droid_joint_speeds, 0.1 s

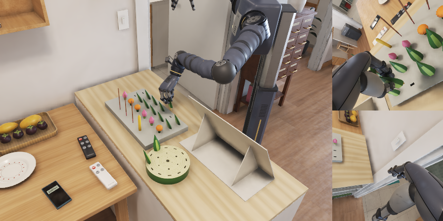R joints 145 56 -112 136 92 -78 78, 402 -181 455, 0 0 -100, 100 0 0, 96, tips 15 -12 123, 21 106 124, 4 106 125, -13 107 122, -28 104 102. L joints 66 60 -89 118 40 -92 98, 456 317 145, -19 7 -98, -77 -63 10, 7, tips 15 -35 125, 24 -55 126, 7 -57 125, -10 -40 62, -21 -39 57. Torso joints 823. Base. Camera 411 1485 959, 4 -80 -60, -100 -6 2

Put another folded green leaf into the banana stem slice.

[0.00, 0.00, 0.00, -0.01, 0.00, 0.00, 0.00, 0.00, 0.000, 0.000, 0.000, 0.000, 0.000, 0.000, 0.000, 0.000, 0.000, 0.000, 0.000, 0.000, 0.000, 0.000, 0.000, 0.10, 0.55, 0.23, -0.14, 0.31, 0.22, -0.46, 1.00, 0.000, 0.000, 0.000, 0.000, 0.000, 0.000, 0.000, 0.000, 0.000, 0.000, 0.000, 0.000, 0.000, 0.000, 0.000, -0.001, 0.000, 0.000, 0.00]
